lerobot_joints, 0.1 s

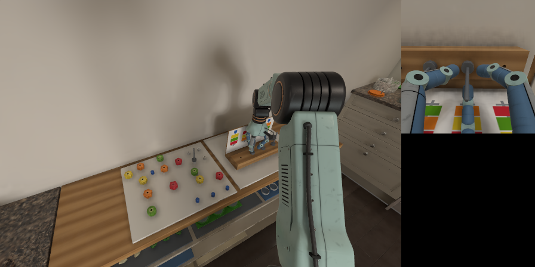R joints 35 36 83 1 59 -94, 453 -326 95, -7 -1 -100, 50 86 -4, 30, tips 0 -24 147, 19 11 146, -20 11 147. Torso joints 308. Base. Head -27 39. Camera 46 171 662, 69 -35 -64, -45 -89 0
{"j1.pos": 34.5, "j2.pos": 36.2, "j3.pos": 82.9, "j4.pos": 0.6, "j5.pos": 59.4, "j6.pos": -94.4, "grip.pos": 21, "thumb_x.pos": 0.0, "thumb_y.pos": -23.6, "thumb_z.pos": 146.6, "index_x.pos": 19.5, "index_y.pos": 11.4, "index_z.pos": 146.5, "middle_x.pos": -19.8, "middle_y.pos": 11.1, "middle_z.pos": 146.5, "t1.pos": 308.2, "forward.pos": 0.0, "left.pos": 0.0, "turn_left.pos": 0.0, "pan.pos": -27.0, "tilt.pos": 39.4}

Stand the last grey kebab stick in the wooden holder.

{"j1.pos": 34.4, "j2.pos": 30.5, "j3.pos": 84.6, "j4.pos": 1.2, "j5.pos": 63.0, "j6.pos": -94.5, "grip.pos": 23, "thumb_x.pos": 0.0, "thumb_y.pos": -24.3, "thumb_z.pos": 146.7, "index_x.pos": 21.1, "index_y.pos": 12.2, "index_z.pos": 146.5, "middle_x.pos": -20.7, "middle_y.pos": 11.9, "middle_z.pos": 146.5, "t1.pos": 308.3, "forward.pos": 0.1, "left.pos": -0.2, "turn_left.pos": 0.0, "pan.pos": -27.0, "tilt.pos": 39.4}
